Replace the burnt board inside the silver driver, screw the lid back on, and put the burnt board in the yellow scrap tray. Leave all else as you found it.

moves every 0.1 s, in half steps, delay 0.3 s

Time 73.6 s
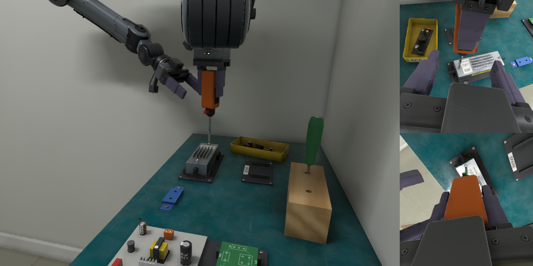C517 R508530449501600500584499446046e506486360 L496531456568550446437500422080e386453496

R477498401500508500500 L484502413
R477502401500510500500 L481500411
R477504409498508500500 L482500417
R480502419498506500500 L484500425
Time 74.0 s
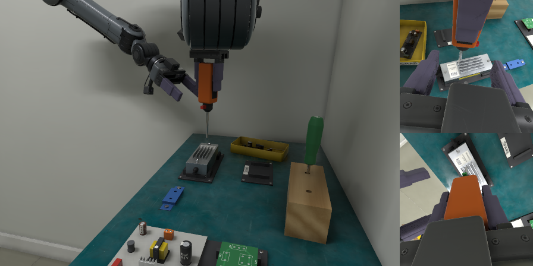C517 R505526434501600500581500442046e506486345 L493532442567550446437500422080e383455489

R486500443500504500500 L488500445
R491500465500504500500 L493500464
R495500486 L497500486
hold
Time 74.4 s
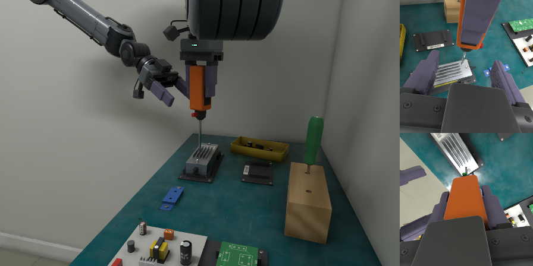C517 R500527417501600500578499438046e509483328 L489531426568550446437500422080e380456480

hold
hold
R500504498
R500510498502500502500
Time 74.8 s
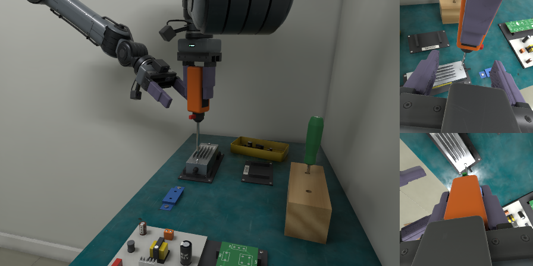C517 R500527415501600500578499437046e509483326 L489531424568550446437500422080e380456479

R500514500
R500512500
hold
hold
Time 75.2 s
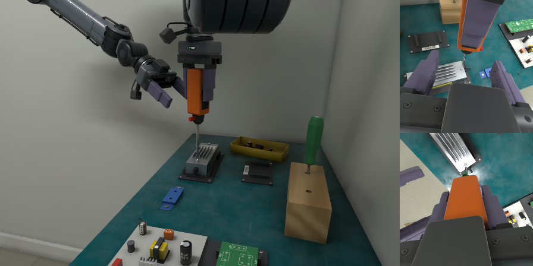C517 R499529415500600501578501437046e508482325 L489531424568550446437500422080e380456479

hold
R500502502
R502506502
R502508500
R500506498
